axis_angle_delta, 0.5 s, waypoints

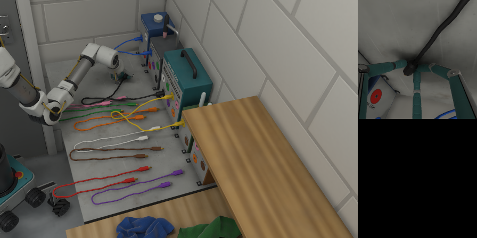R 670 -228 15, 53 16 -83, -28 96 0, 15, tips 0 -30 200, 5 2 200, -5 2 200. Base. Camera -438 -1157 1372, 59 30 -75, 58 -81 13

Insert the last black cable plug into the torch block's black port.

position: -0.6 -0.3 0.7; rotation: 0.39 0.92 -0.03 0.3; gripper: 4.7; thumb: 0.0 3.9 -1.4; index: -4.4 -2.5 -3.0; middle: 4.5 -2.5 -3.0
base: 0.0 0.0 0.0
